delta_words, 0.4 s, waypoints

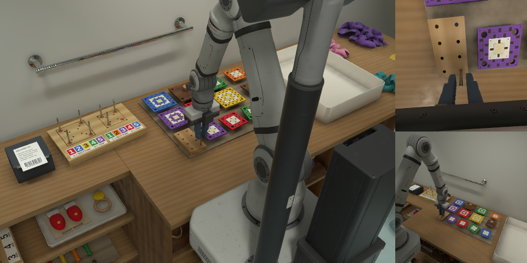R 33 917 1080, 0 100 0, 84 0 55, 17. Base. Camera 994, 1 64 77, 100 -2 0

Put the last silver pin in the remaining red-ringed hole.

R down 6 tipaway 0 open 1 B500500500
